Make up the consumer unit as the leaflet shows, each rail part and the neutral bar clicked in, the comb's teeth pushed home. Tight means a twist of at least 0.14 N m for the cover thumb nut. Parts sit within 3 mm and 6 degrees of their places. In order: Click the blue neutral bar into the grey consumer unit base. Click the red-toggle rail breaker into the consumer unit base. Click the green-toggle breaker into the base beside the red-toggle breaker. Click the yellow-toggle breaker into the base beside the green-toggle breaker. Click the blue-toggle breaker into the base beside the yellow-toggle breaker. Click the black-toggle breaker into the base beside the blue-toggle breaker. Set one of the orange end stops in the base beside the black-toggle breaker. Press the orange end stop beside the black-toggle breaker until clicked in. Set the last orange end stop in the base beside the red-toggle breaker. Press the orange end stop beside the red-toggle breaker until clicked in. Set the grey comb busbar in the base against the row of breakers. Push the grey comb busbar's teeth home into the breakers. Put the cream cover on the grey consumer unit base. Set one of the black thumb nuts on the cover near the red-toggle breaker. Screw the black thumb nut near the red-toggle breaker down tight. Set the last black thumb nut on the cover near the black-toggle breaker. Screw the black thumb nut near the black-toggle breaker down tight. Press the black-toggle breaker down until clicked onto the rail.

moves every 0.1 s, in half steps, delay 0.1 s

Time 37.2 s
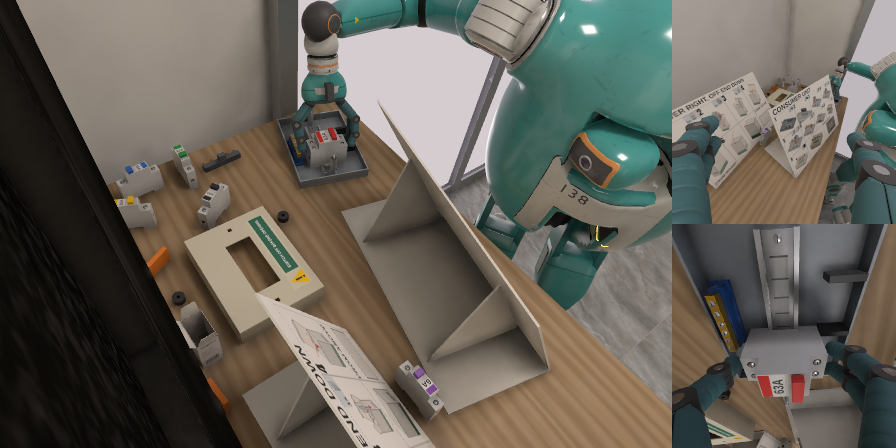C551 R507675445509594468595501531087t500447645i512551646m488552646e558631511 L619584302418539541544500590126t500575645i512426647m488426647e704617312

hold
R501490503t500501500
R500470504
R498444504
R498422504
R493424501t500508500i500491500m500492500
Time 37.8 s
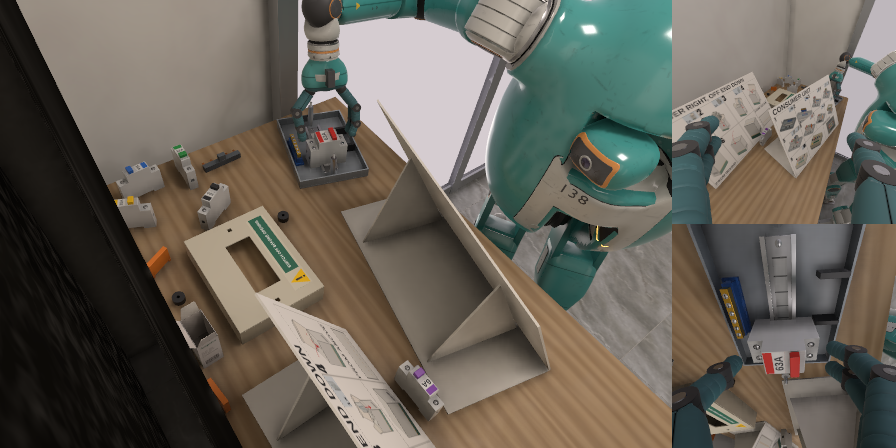C551 R506665446509594468595501531086t500448646i512551647m488551647e557627512 L619584302418539541544500590126t500575645i512426647m488426647e704617312

R482444497t500512500i500488500m500488500
R456468490501508498500i500488500m500488500
R425488483503522499500t500507500i500495500m500495500
R401498477506538502500t500499500i500499500m500500499
R391502475507554503500t500503499i500492499m500492499e429492467
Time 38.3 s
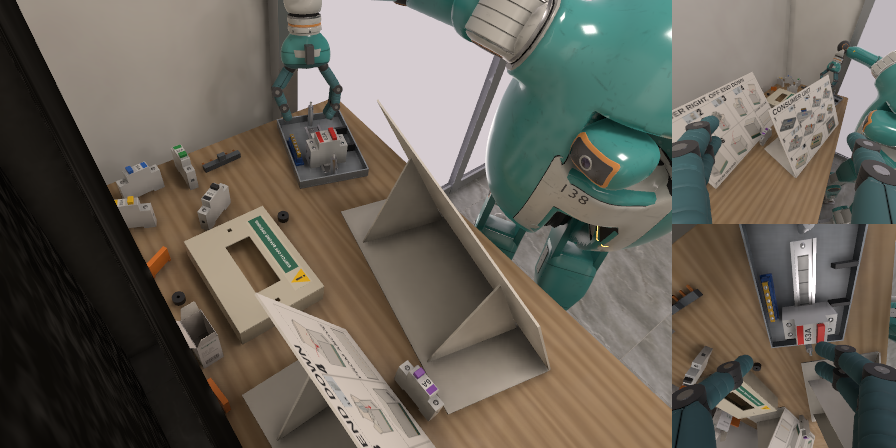C551 R494655443506595469598500520063t500459646i512540647m488540647e545619511 L619584302418539541544500590126t500575645i512426647m488426647e704617312

R391502475507564505500t500502500i500498500m500497500
R397502477504568506500t500510499i500493500m500493500
R397500477501570507500t500501500i500502500m500501500
R393502476499570508500
R391502475496564509500i500503500
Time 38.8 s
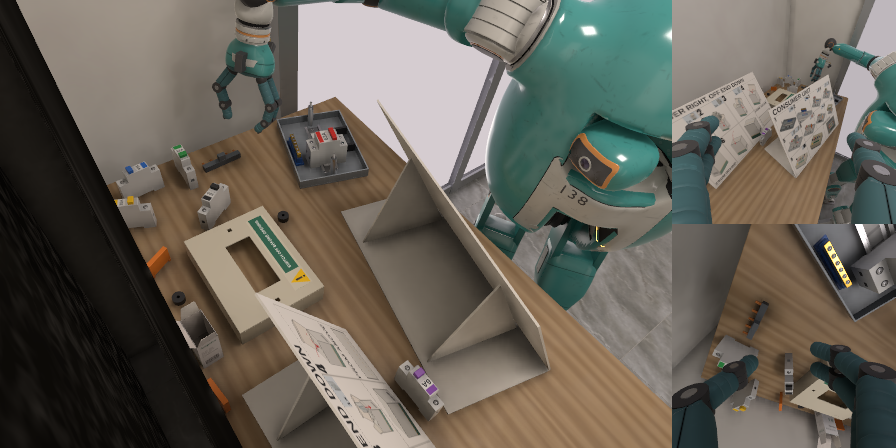C551 R464655437484596476591505459054t500464645i512535646m488535646e527617502 L619584302418539541544500590126t500575645i512426647m488426647e704617311

R391502475494552508500
R407502480495534507500
R432502486498518504500
R460500492499508502500
R484500497
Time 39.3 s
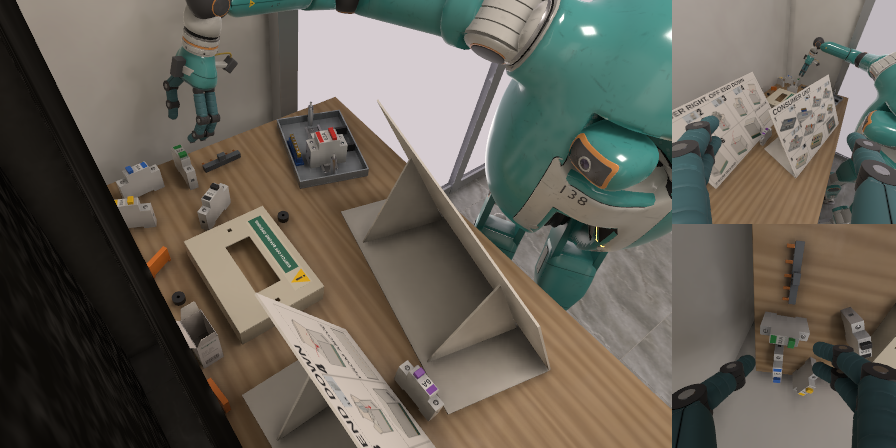C551 R439656432472594481571507430059t500462645i512537646m488537646e513614489 L618584302418539541544500590126t500575645i512426647m488426647e704617311

hold
hold
hold
R501512498502500501500
R500528496
R497546497502500501500
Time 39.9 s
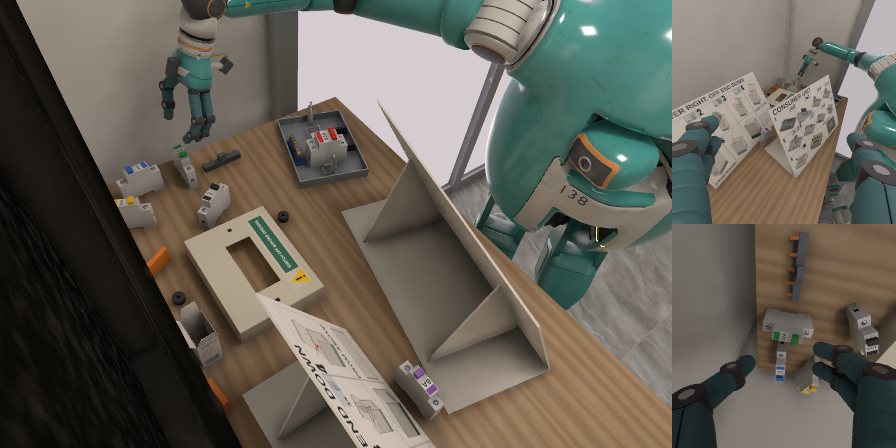C551 R438657431472594481571507430059t500462645i512537646m488537646e512614488 L619584302418539541544500590126t500575645i512426647m488426647e704617311

R496558498
R497552497
R497538497
R498524499
R499514502
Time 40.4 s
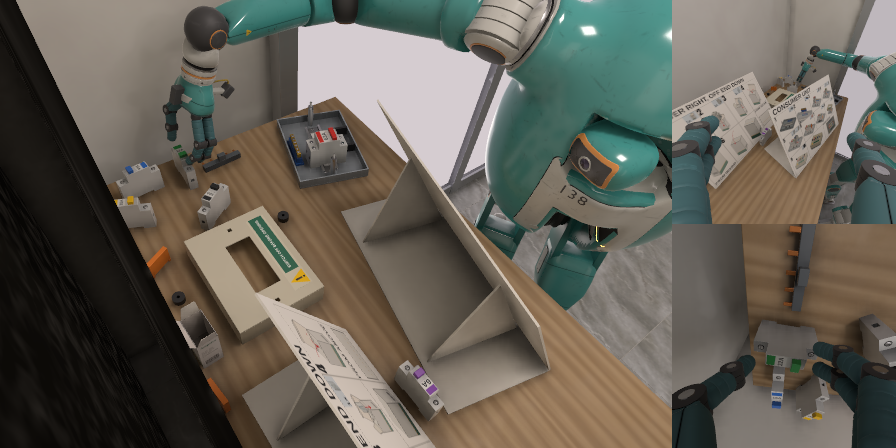C551 R437669430471594482571508430059t500462645i512537646m488537646e513619487 L618584302418539541544500590126t500575645i512426647m488426647e704617311

R500506500
hold
hold
Rt500504500i500496500m500496500
Rt500512500i500488500m500488500
hold
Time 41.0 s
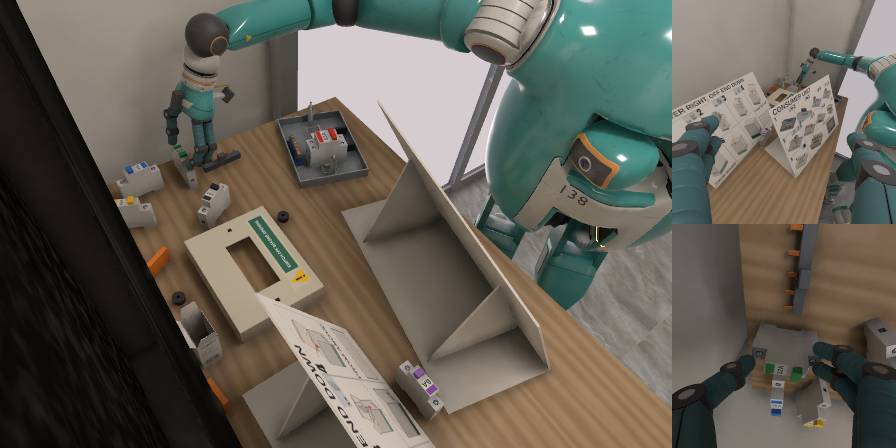C551 R437671430471594482571508430058t500462645i512537646m488537646e513619487 L619584302418539541544500590126t500575645i512426647m488426647e704617311

Rt500501500i500499500m500499500
Rt500503499i500498499m500498499
Rt500508498i500495499m500494499
Rt500515497i500489498m500488498
hold
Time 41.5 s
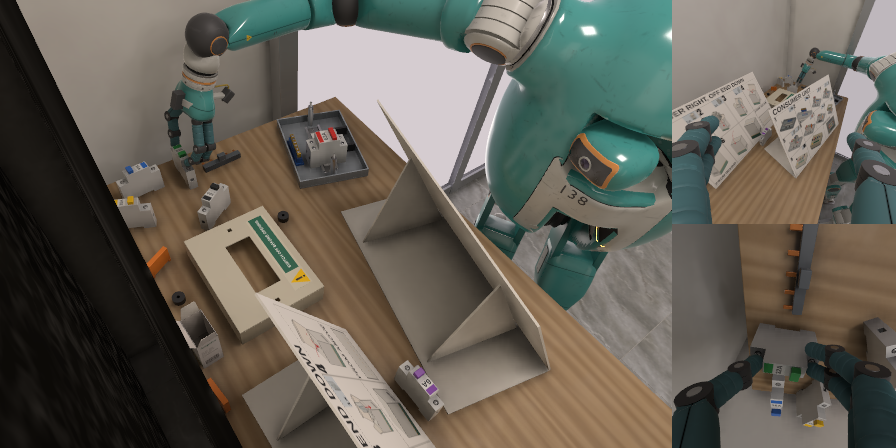C551 R437671430471594482571508430041t500471645i512528646m488529646e513619487 L619584302418539541544500590126t500575645i512426647m488426647e704617311

Ri500493498m500487497
Rt500511497i500495499m500485497
Rm500484497
R500498500
R500482500
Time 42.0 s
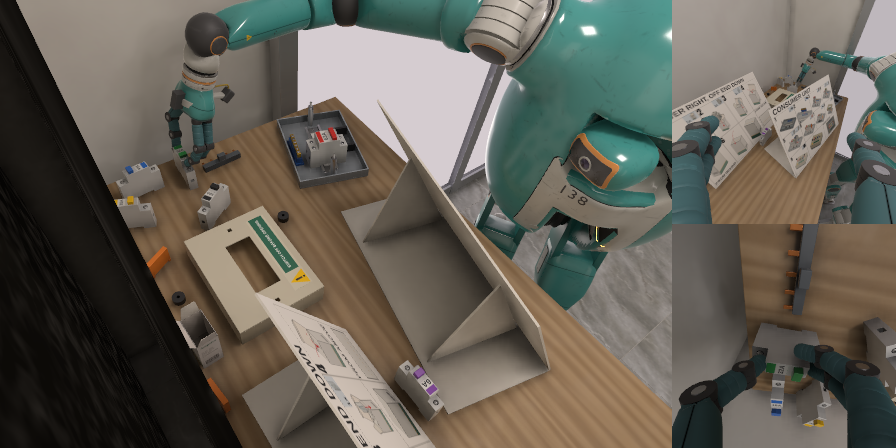C551 R437671430471594482571508430032t500474645i512517644m488530647e513619487 L619584302418539541544500590126t500575645i512426647m488426647e704617311

R502462501
R509438504502496501500
R522422509503488499500
R549424517503472497500
R577436529506456496500
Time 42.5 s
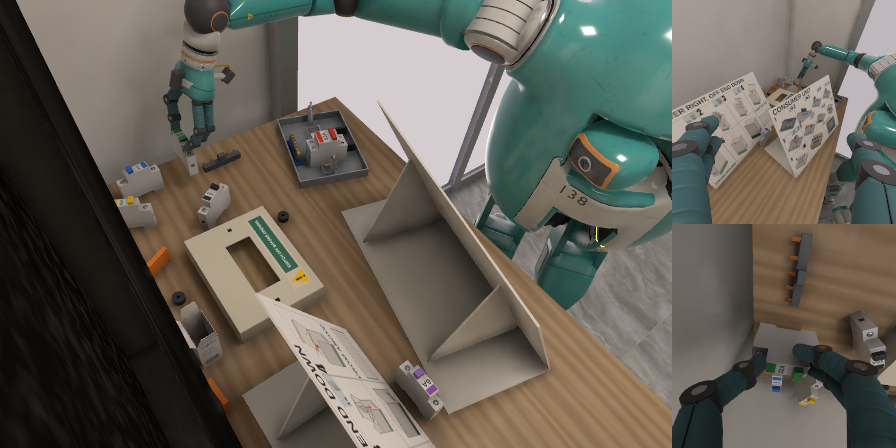C551 R439659431472594481574509433032t500475645i512517644m488530647e513614489 L618584302418539541544500590126t500575645i512426647m488426647e704617311

R593452538507446494500
R602464541505440493500
R606474543504438495500
R608482542502438496500
R608490542497436497500
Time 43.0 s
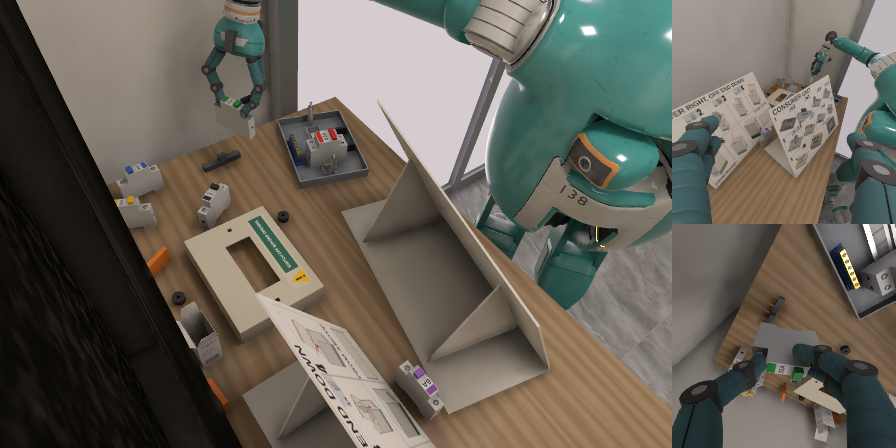C551 R465646441487596476597508477032t500475645i512516644m488530647e526612502 L618584302418539541544500590126t500575645i512426647m488426647e704617311

R610496543495436496500
R606502541494438498500
R601508539494440499500e572532524
R582518533492452499500
R560530523494466498500
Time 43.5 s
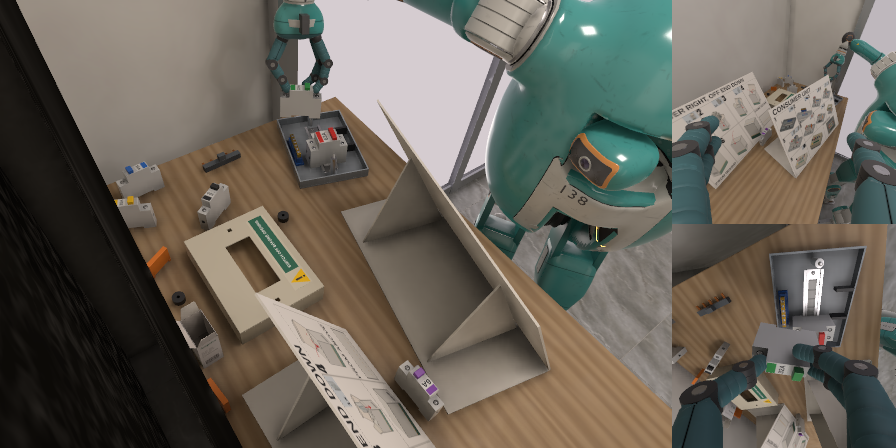C551 R494645452504595469594507535032t500475645i512516644m488530647e546619512 L619584302418539541544500590126t500575645i512426647m488426647e704617311

R530554511496482498500
R507572503
R500566500
R500548500t500509498
R500524500
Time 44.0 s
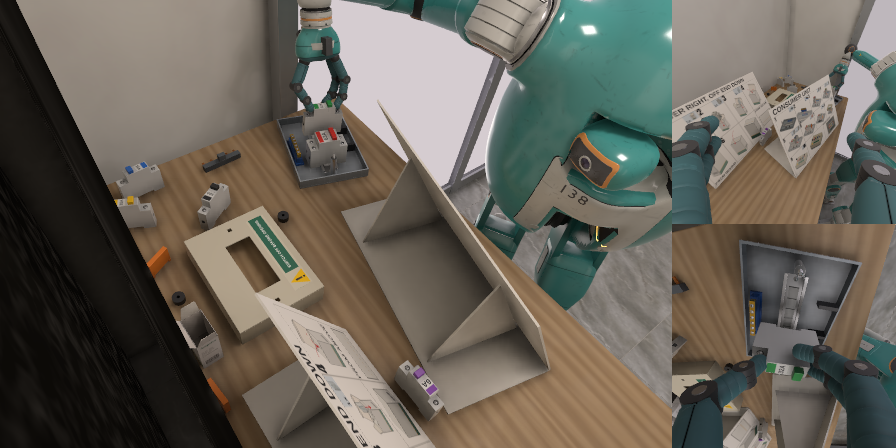C551 R503659455510594467587508549032t500475645i512516644m488530647e557628512 L618584302418539541544500590126t500575645i512426647m488426647e704617312

R500508500
hold
Ri500501501m500485496
R498500499t500509498i500502501m500486496
R499506493501496498500t500508498
R501512487502494496500
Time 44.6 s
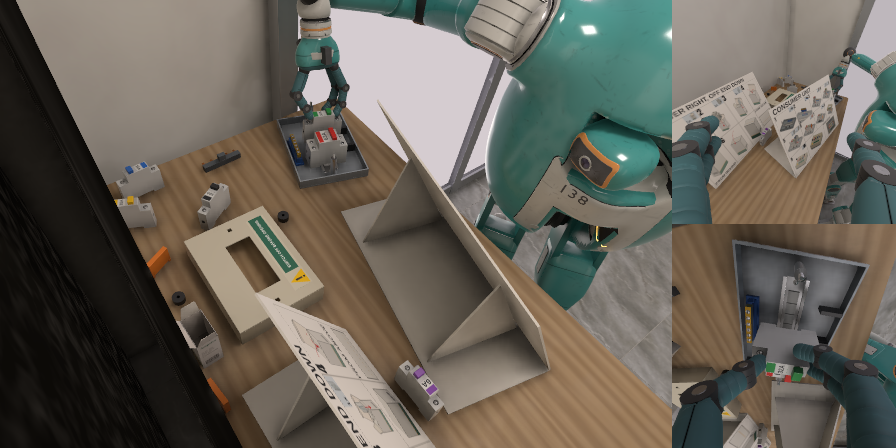C551 R503663455510594467587508549032t500474645i512517645m488530647e558630511 L619584302418539541544500590126t500575645i512426647m488426647e704617312

R501514487m500487497
R502514490t500508498i500501500
R502514494
R501512498
R501510498
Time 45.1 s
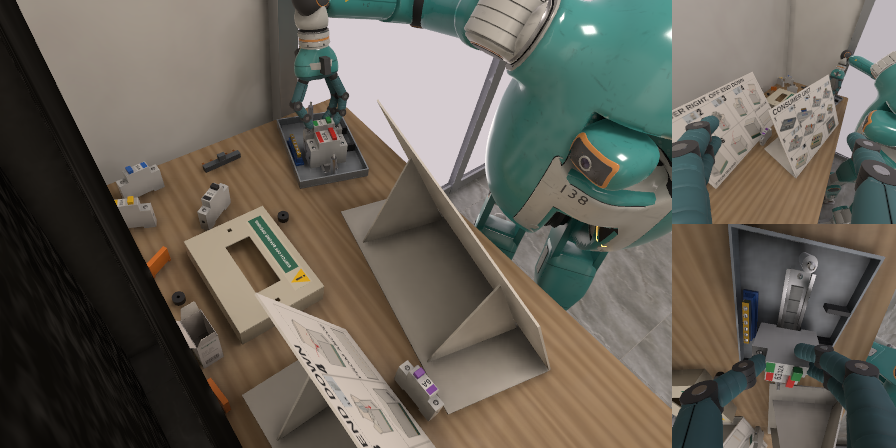C551 R503667453512594468586506551033t500474645i512519645m488530647e556631510 L619584302418539541544500590126t500575645i512426647m488426647e704617312

R501510498
R500512500t500509498i500499500m500486497
R499514502
R500516500
R500518500
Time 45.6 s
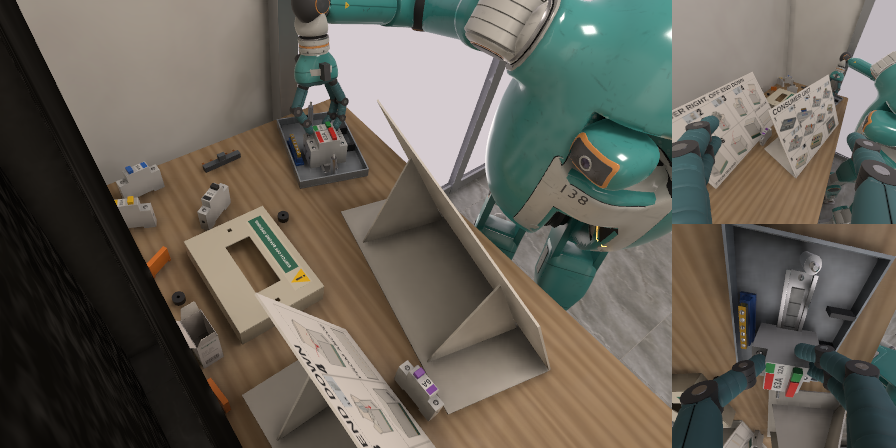C551 R503669452512594468586506551033t500474645i512518645m488530647e557633510 L619584302418539541544500590126t500575645i512426647m488426647e704617312

R500520500m500488497
R500522500t500510497m500489498
hold
R499518502503500499500t500511497i500499500m500486499
R499510502t500512497
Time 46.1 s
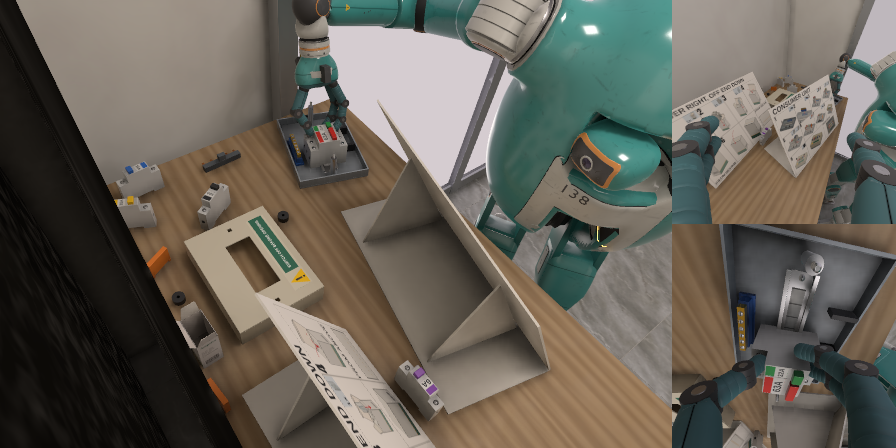C551 R503671452512594468585507552033t500474645i512518645m488530646e557633510 L619584302418539541544500590126t500575645i512426647m488426647e704617312

R499502502i500499499m500486498
R500498500
R500496500e499504497
R500496500
hold
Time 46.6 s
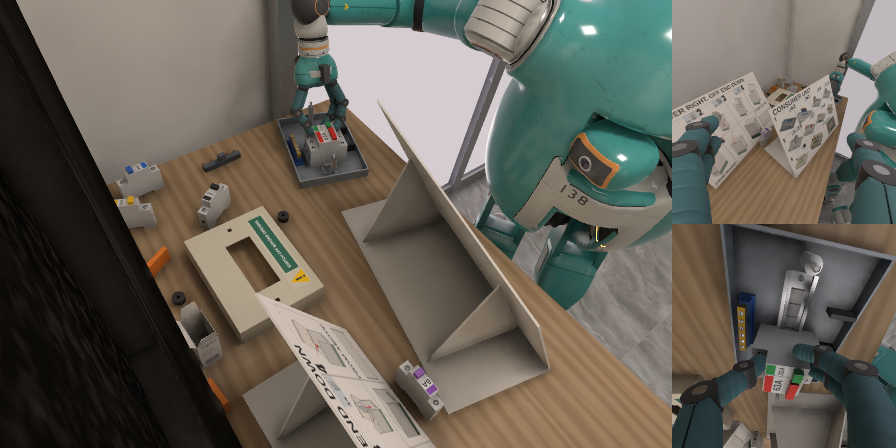C551 R503670452513594469585506552032t500475645i512517644m488530647e556633510 L618584302418539541544500590126t500575645i512426647m488426647e704617311

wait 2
Rt500508498m500489498
Rt500503499m500496499
Rt500499500i500501500m500501500
Rt500498500i500502500m500502500
Rt500497500i500504500m500503500
Rt500496500i500505500m500504500
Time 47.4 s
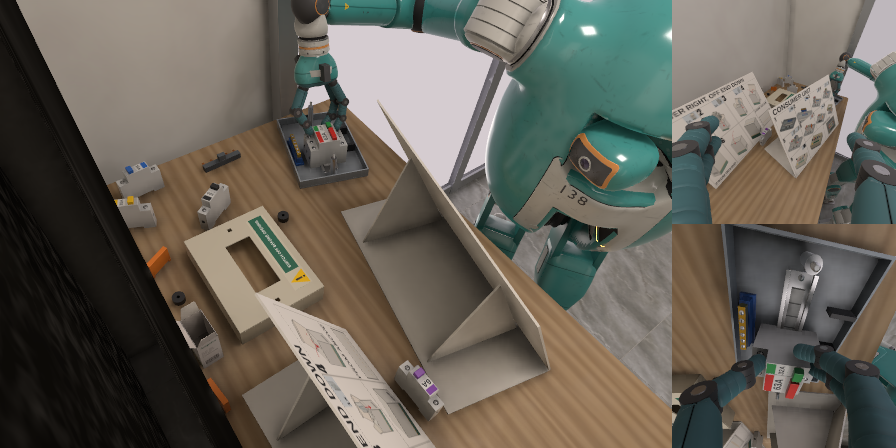C551 R503670452513594469585506552035t500473645i512518644m488533647e557633510 L619584302418539541544500590126t500575645i512426647m488426647e704617311

Rt500493500i500512502m500506500
Ri500512502m500502500
Ri500510502m500499500
Ri500506501m500497500
R499496502
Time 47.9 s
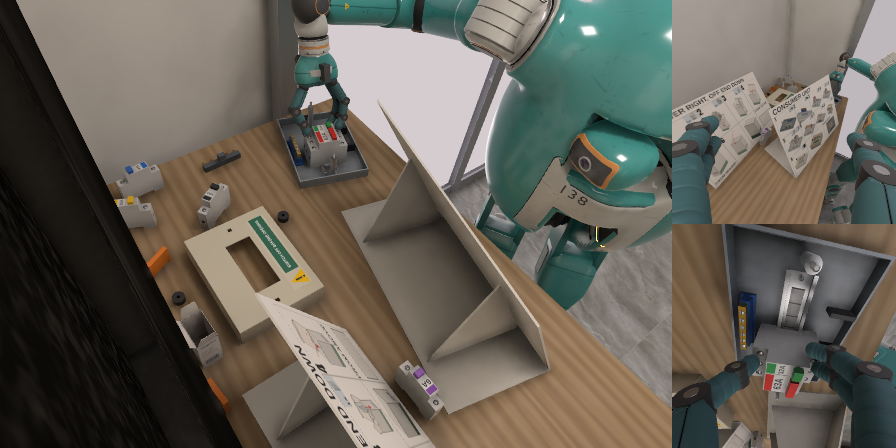C551 R503670452512594469585506552050t500466645i512531646m488536647e557633510 L619584302418539541544500590126t500575645i512426647m488426647e704617311

R499480502
R498462504
R497446503i500501500
R490444498498496504500t500504500i500496500m500495499
R466468483499490513500t500505500
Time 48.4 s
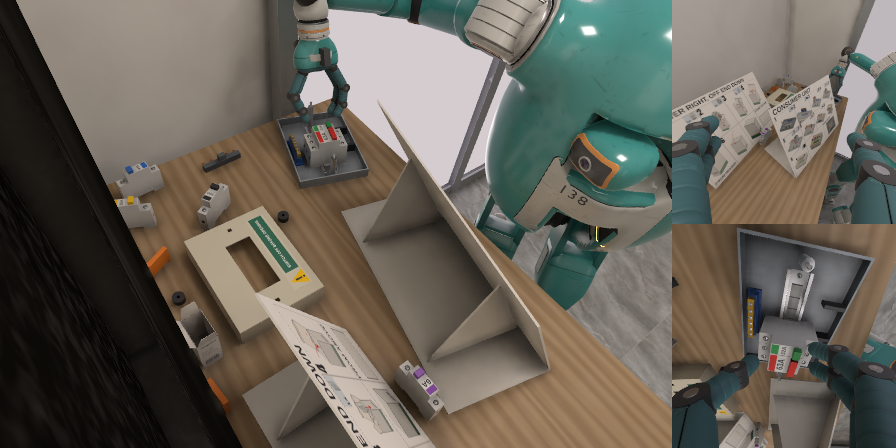C551 R502660453512594469585506552051t500466645i512533646m488534647e554629511 L619584302418539541544500590126t500575645i512426647m488426647e704617311

R439494465499484522500m500495500
R415506449500478530500t500505500i500496500m500496500
R402506439499472537500t500505500i500496500m500496500
R399502435502472540500t500501500i500500501m500499500
R397500432503472543500t500504499i500497500m500497500
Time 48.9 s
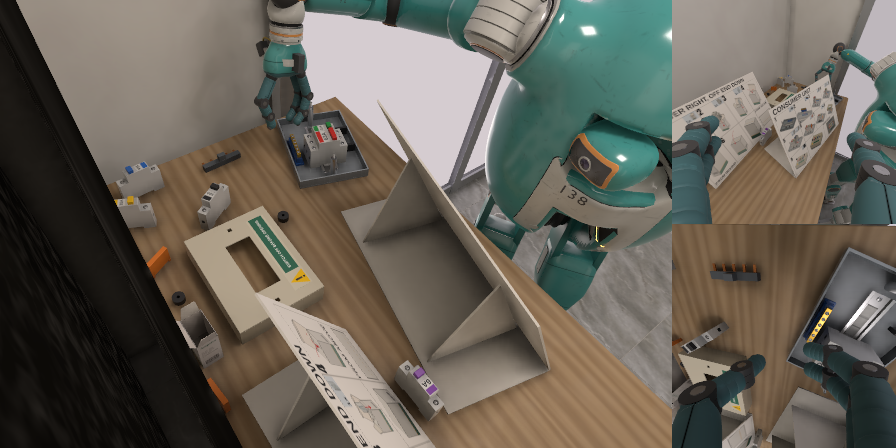C551 R481659441494595469569526567037t500473645i512527646m488528646e540629506 L618584302418539541544500590126t500575645i512426647m488426647e704617311

R399498431506470542500t500501500i500498500e435506455
R402498430511470541500t500504499i500497499e435500453
R403496426514470543500t500509498i500493499m500494499e438486452
R404498424516470544500t500502500i500498500m500498500
R403496422522468546500t500497501i500501500m500500501
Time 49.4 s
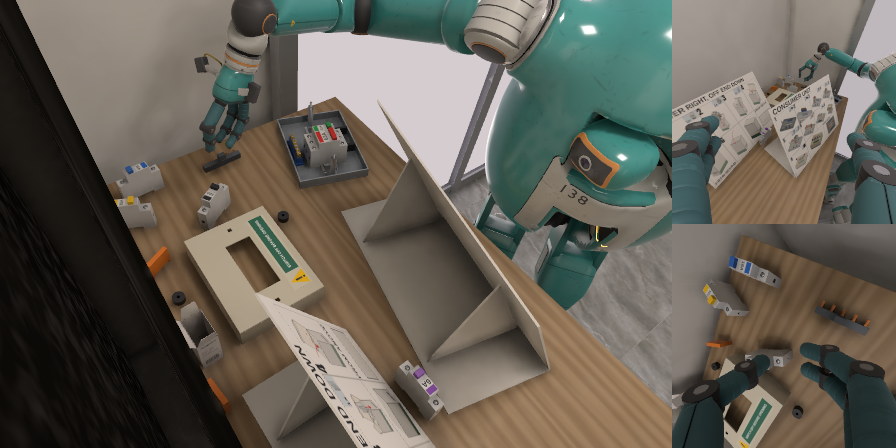C551 R453658421466590472532539586027t500479644i512523646m488524646e521627493 L618585302418539541544499590126t500575645i512426647m488426647e704617312

R406494425526466546500i500503501m500502501
R410498427533466545500
R417502430538466544500
R430502440537470540500
R445504455532476531500
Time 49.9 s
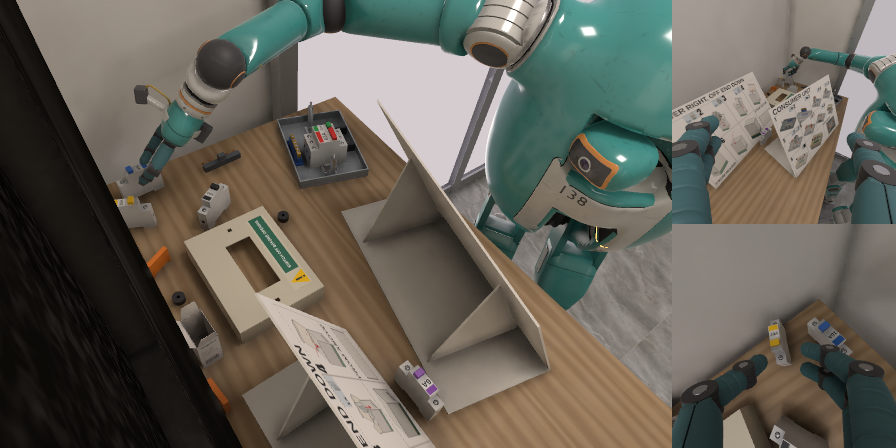C551 R428657401439577481489515598033t500474645i512525647m488524647e505617476 L618584302418539541544500590126t500575645i512426647m488426647e704617311

R468516473522484520500
R487526490509492508500
R496520498503498503500
R500508500
hold
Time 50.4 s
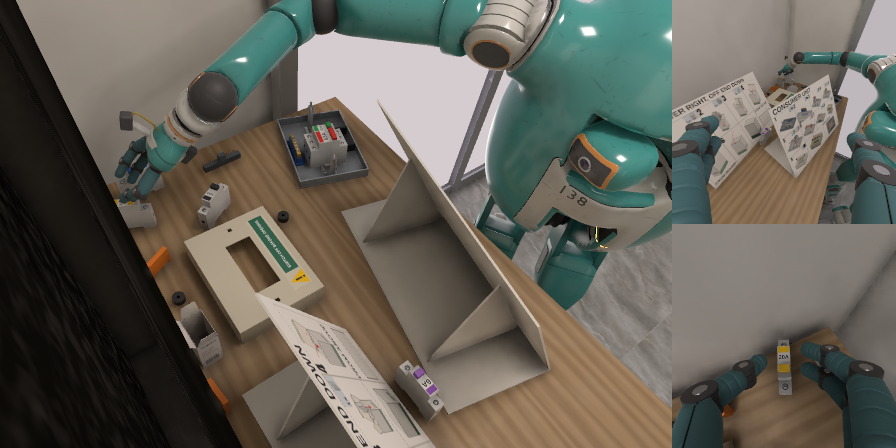C551 R422661396431571485479499598034t500474645i512525647m488525647e500614469 L618584302418539541544500590126t500575645i512426647m488426647e704617311

hold
R496518498
R493536497498500499500
R490550498e504534491
R488554497
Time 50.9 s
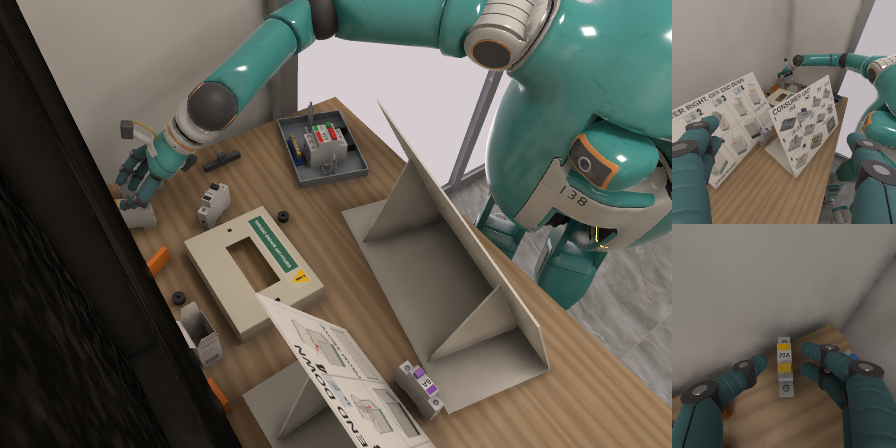C551 R421666396431571485479500598034t500474645i512525647m488525647e500616468 L619584302418539541544500590126t500575645i512426647m488426647e704617311

R493544497
R496524498
R498506499
hold
hold
Rt500504500i500495500m500495500
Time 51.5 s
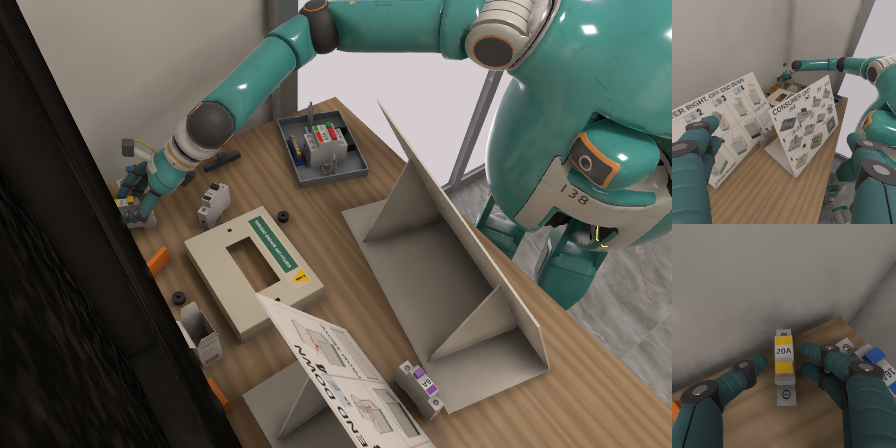C551 R419674395431571485479500598034t500474645i512525647m488525647e501622465 L619584302418539541544500590126t500575645i512426647m488426647e704617312

Rt500512500i500488500m500487500
Ri500487500
Rt500504500i500498500m500498500
Rt500503498i500497498m500497498
Rt500508496i500495497m500493496
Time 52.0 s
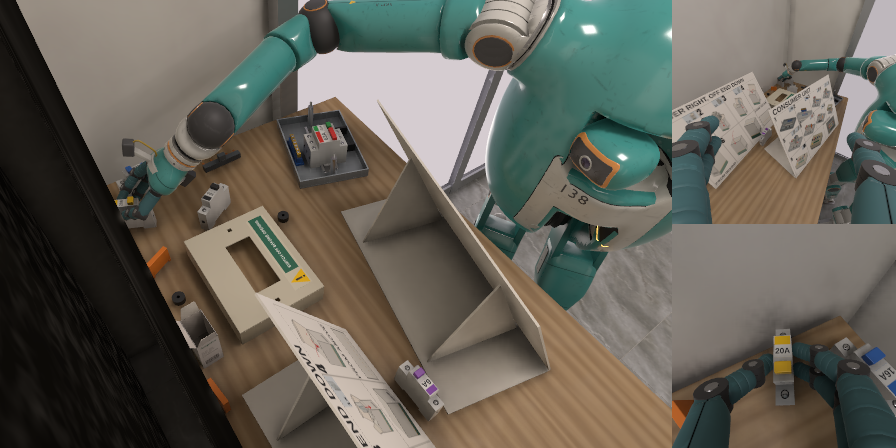C551 R419674395431571485479500598016t500483646i512516647m488516647e501622465 L619584302418539541544500590126t500575645i512426647m488426647e704617312

Rt500512495i500490496m500490496
hold
Rm500491497
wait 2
R500480500
R502460501
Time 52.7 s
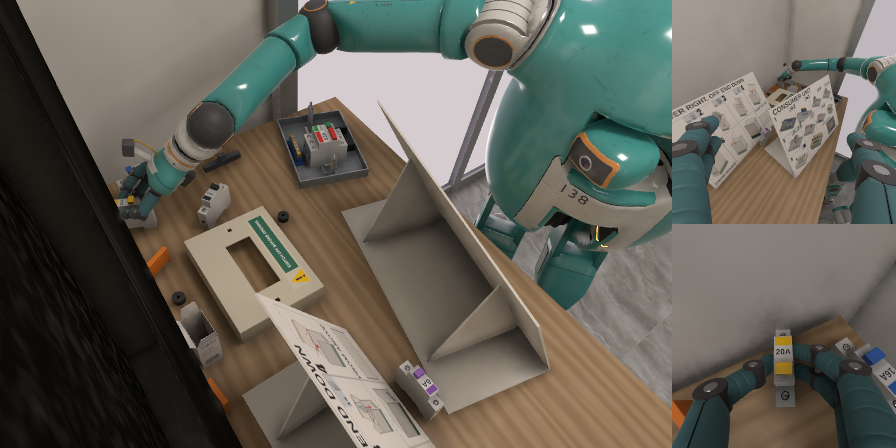C551 R419674395431571485479500598013t500485644i512515646m488515646e501622465 L619584302418539541544500590126t500575645i512426647m488426647e704617312

R507444505
R517440512
R529462523500496500500
R543496538500494500500
R557516550500490500500
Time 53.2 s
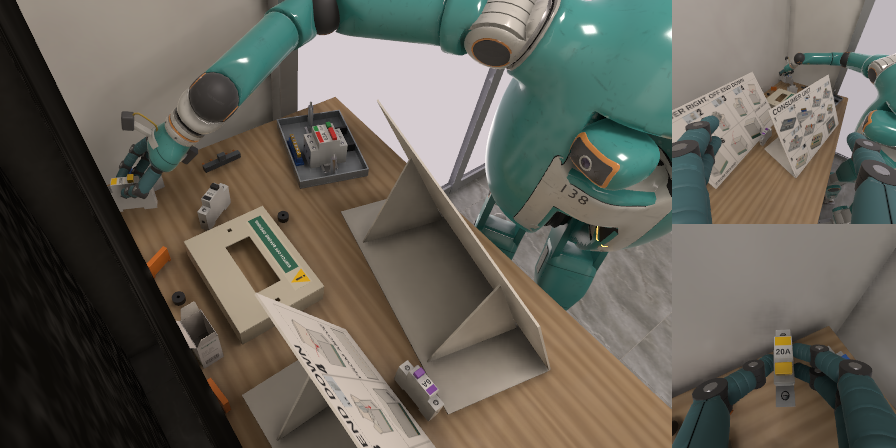C551 R423662398431571484478500597013t500485644i512515646m488515646e501614471 L619584302418539541544500590126t500575645i512426647m488426647e704617312

R561522556500486500500
R553518549502490501500
R536512533500496500500
R517506516500498500500
hold
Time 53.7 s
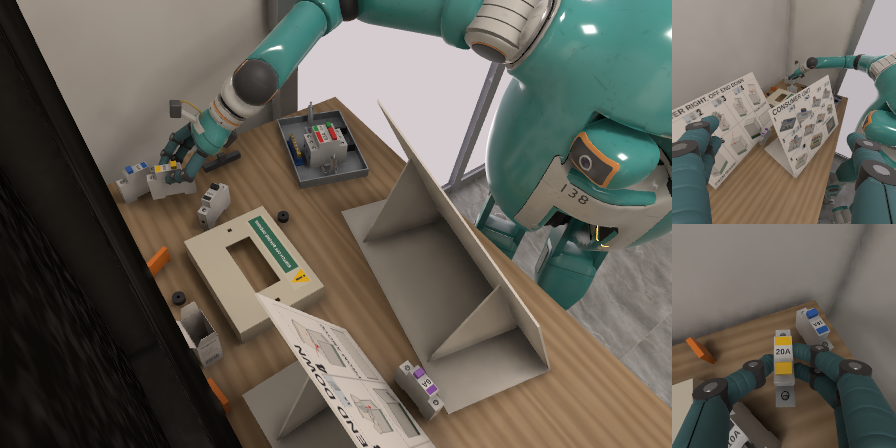C551 R437666410433571478469500595013t500485644i512515646m488515646e513617488 L619584302418539541544500590126t500575645i512426647m488426647e704617312

hold
hold
R501516498502500501500
R499530497
R498530499
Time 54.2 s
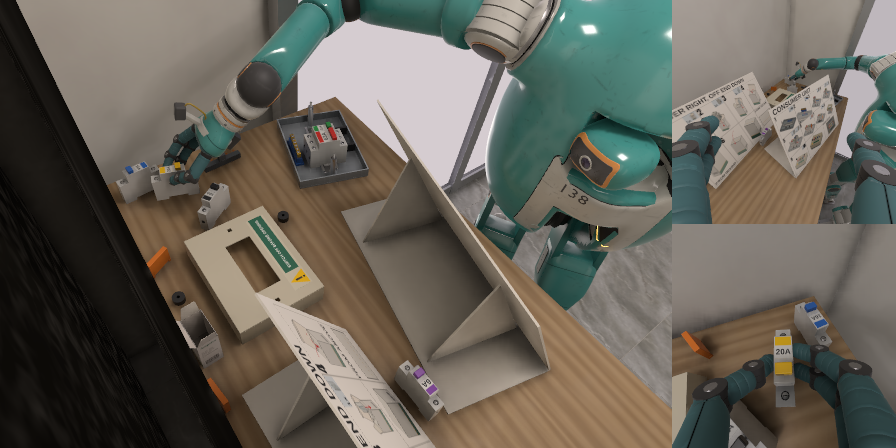C551 R438669411433571479469499595013t500485644i512515646m488515646e513618488 L619584302418539541544500590126t500575645i512426647m488426647e704617312

R500526500
R502520501
R500514500
R500510500
R500506500
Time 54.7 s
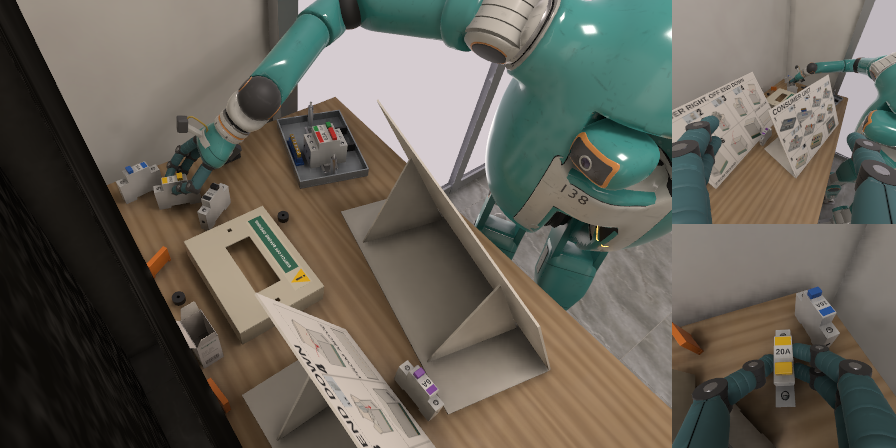C551 R437674411432571478469499595013t500485644i512515646m488515646e513621487 L619584302418539541544500590126t500575645i512426647m488426647e704617312

hold
R499506502
hold
hold
R500500500500500500500
hold
hold
hold
R500500500
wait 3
Rt500507497i500494498m500494498
Rt500502499i500498499m500498499
Rt500499500i500501500m500501500
Rt500498500i500503500m500503500
Rt500497500i500504500m500504500
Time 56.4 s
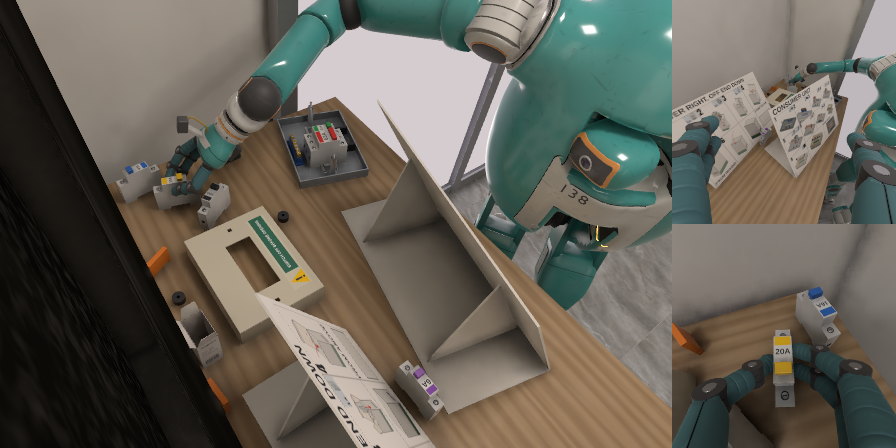C551 R437674410432570478469499595015t500483645i512516646m488516646e513621487 L619584302418539541544500590126t500575645i512426647m488426647e704617312

Rt500497500
Rm500503500
Rt500497500i500502500m500503500
R502496501t500497501i500502501
R506484502
R508466506503502499500i500502501
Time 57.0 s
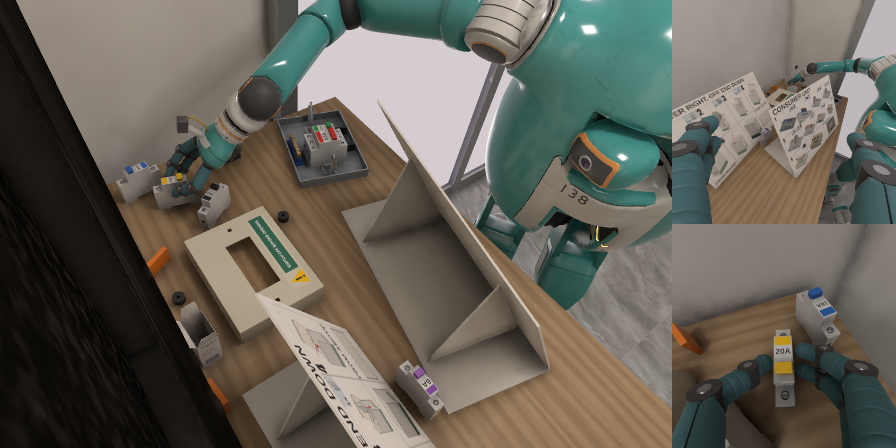C551 R437674411432570478469499595024t500479645i512520646m488521646e514621487 L619584302418539541544500590126t500575645i512426647m488426647e704617312

R509438504i500501500
R508424501497502497500t500495500i500505500m500505501
R504438502488508488500t500487500i500514500m500514501
R497462503480518476500t500485500i500516500m500516500
R492480503474526465500t500488500i500512500
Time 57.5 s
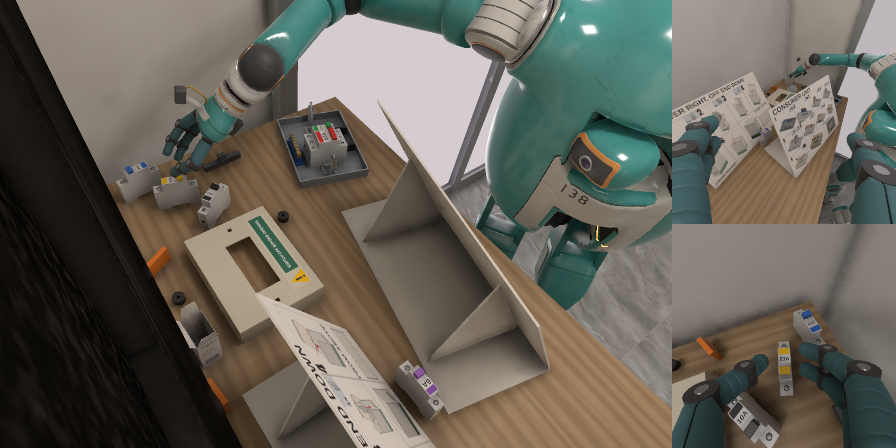C551 R439659412435573478472504596035t500473646i512525647m488525647e513614490 L619584302418539541544500590126t500575645i512426647m488426647e704617312

R490488502470532459500
R492492503471536457500
R493494501473540456500m500501500
R493496501476540455500
R490498502478540454500
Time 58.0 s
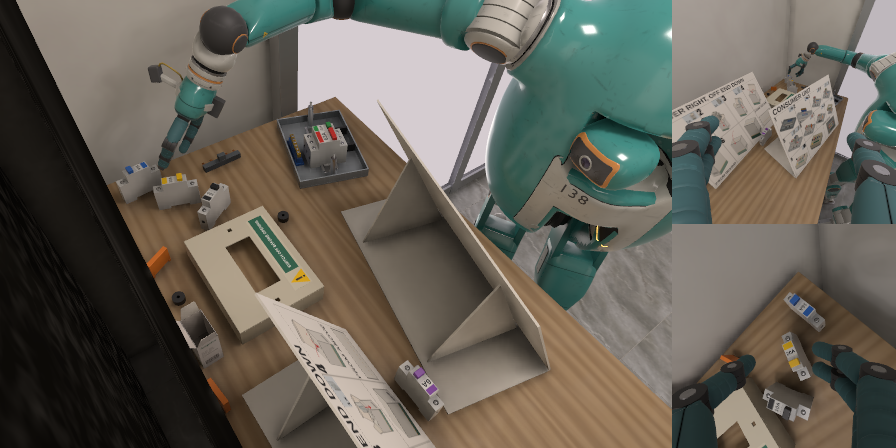C551 R438656412458587474511533594059t500462646i512537647m488537646e509615484 L619584302418539541544500590126t500575645i512426647m488426647e704617312

R490498502483542454500
R492498503485542454500
R491498505487542453500
R489500504492542453500
R490502502495542456500
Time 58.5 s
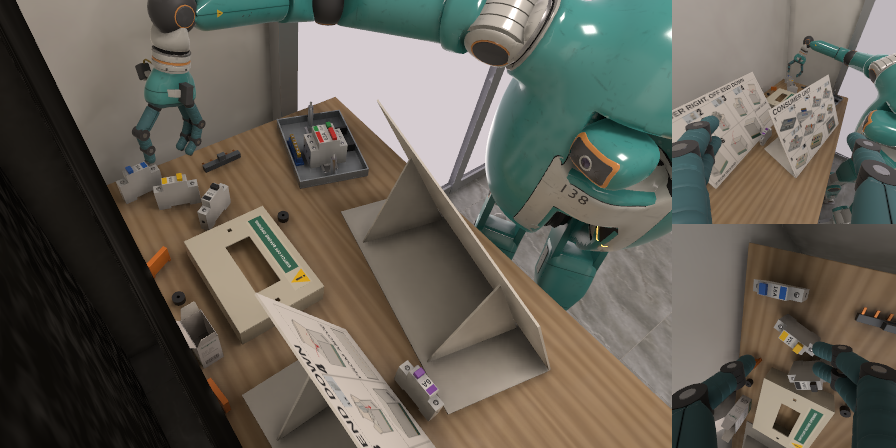C551 R436655413488595470561531573059t500461646i512537647m488538646e503612474 L619584302418539541544500590126t500575645i512426647m488426647e704617312

R493504501496538459500
R495504502498528469500
R497502503499516482500
R499502502501508492500
hold
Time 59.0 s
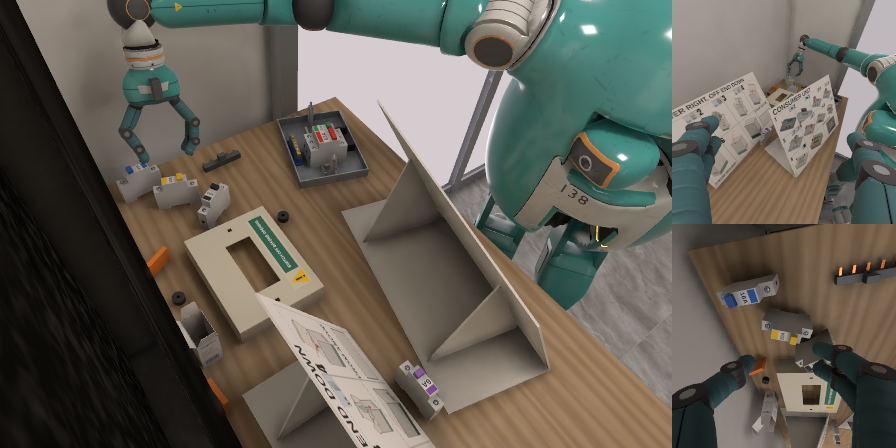C551 R435656414510594467586508550059t500461646i512537647m488538646e497609463 L618584302418539541544500590126t500575645i512426647m488426647e704617312

hold
R498514499
R497528497
R495546496
R498556495
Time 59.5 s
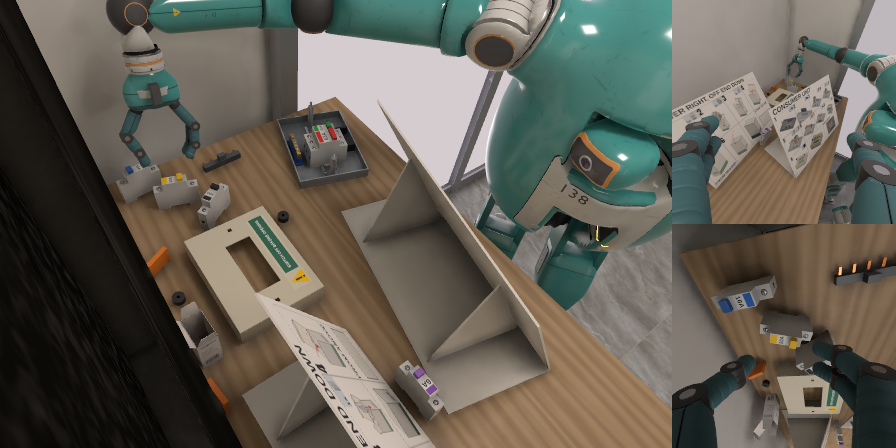C551 R435659414510594468587507549059t500461646i512537647m488538646e497610462 L619584302418539541544500590126t500575645i512426647m488426647e704617312

R500552496
R499538497502502501500
R501524498
R501514498500500500500
hold
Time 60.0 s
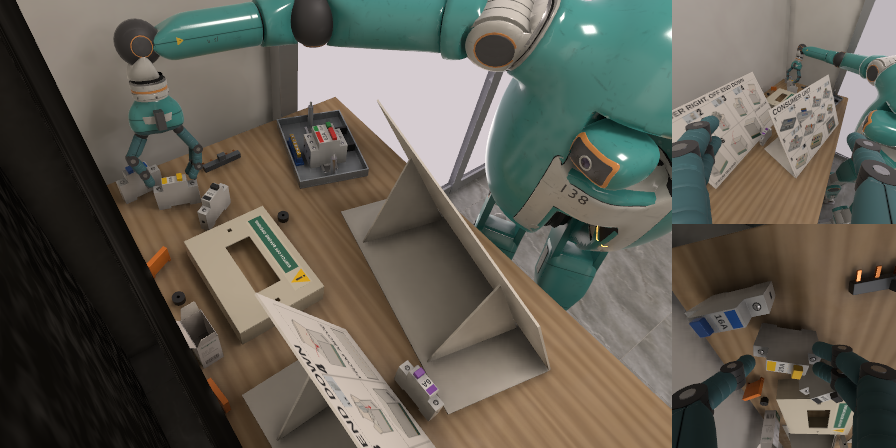C551 R434671412510594468587507548059t500461646i512537647m488538646e497616460 L619584302418539541544500590126t500575645i512426647m488426647e704617312

hold
Rt500504500i500496500m500496500
Rt500512500i500488500m500488500
Rt500512500i500488500
Rt500502500i500498500m500499500
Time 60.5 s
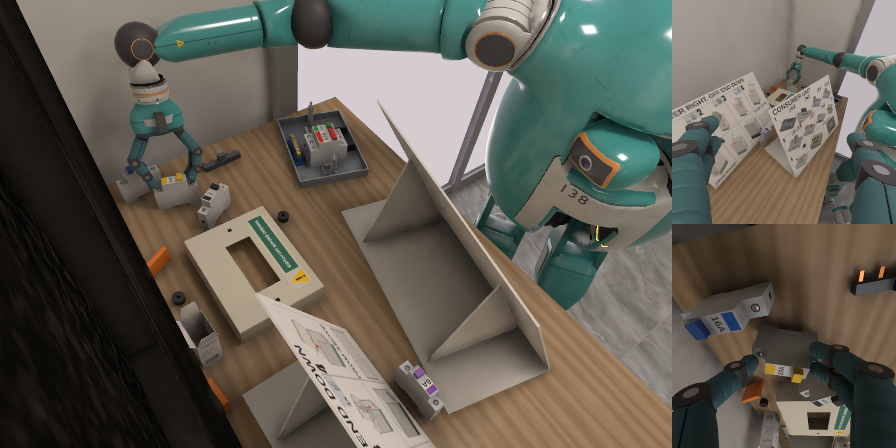C551 R434672412510594468587507548047t500468646i512531647m488532647e497616460 L619584302418539541544500590126t500575645i512426647m488426647e704617312

Rt500506498i500495498m500495499
Rt500510497i500493498m500492498
Rt500515496i500489497m500488498
Rm500488498
Ri500494499m500487497
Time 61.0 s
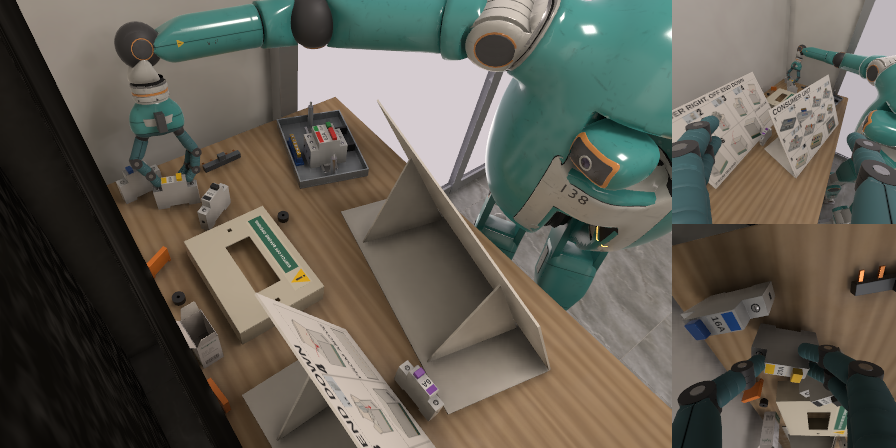C551 R434672412510594468587507548034t500474645i512521645m488530647e497616460 L619584302418539541544500590126t500575645i512426647m488426647e704617312

Rm500485497
Rm500484496
R500498500t500511497
R500482500e500500500
R502460501
R508432506
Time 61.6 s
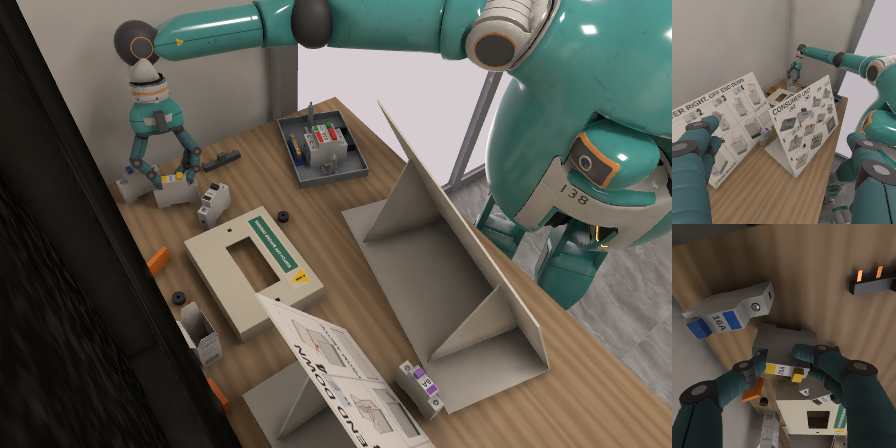C551 R434670412510594468587507549032t500475645i512516644m488530647e497616460 L618584302418539541544500590126t500575645i512426647m488426647e704617312

R519414512
R535418524
R551432537
R568446549e538508575 Le498500499
R581454559e550518582
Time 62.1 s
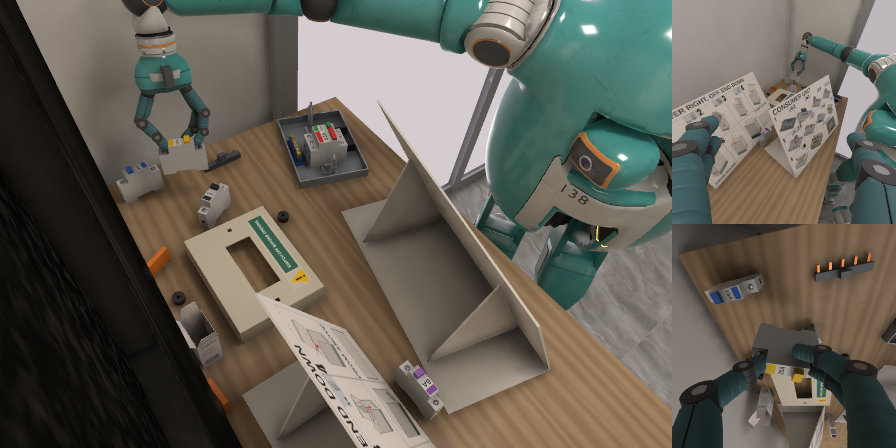C551 R442650418510594468587507548031t500475645i512516644m488530647e501608471 L619584302418539541544500590126t500575645i512426647m488426647e704617312

R587462566500498500500e561498591
R593470568e569482593
R597480568499498497500e575498584
R597486568
R598496570
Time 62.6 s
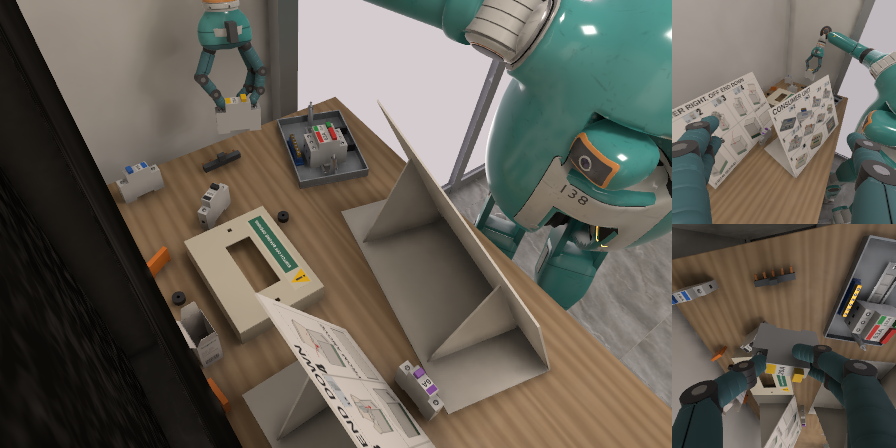C551 R466640435509594468587508549031t500475645i512516644m488530647e518609496 L619584302418539541544500590126t500575645i512426647m488426647e704617312

R598504570
R596512570
R592520565
R577532555
R557546540
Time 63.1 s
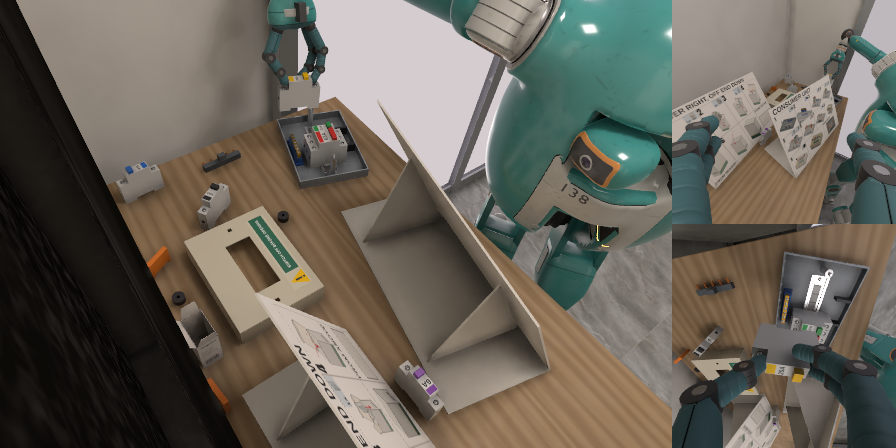C551 R493642454510594468587508549031t500475645i512516644m488530647e544616512 L619584302418539541544500590126t500575645i512426647m488426647e704617312

R530568522
R508582506
R500572500
R498552499
R500526500
